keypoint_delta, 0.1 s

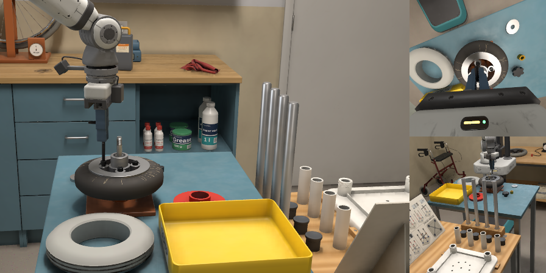R -209 368 1147, 0 100 0, 6 0 100, 5. Base. Camera 534, 1 30 95, 100 -4 0

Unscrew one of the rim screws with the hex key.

R501501500509501508487501493
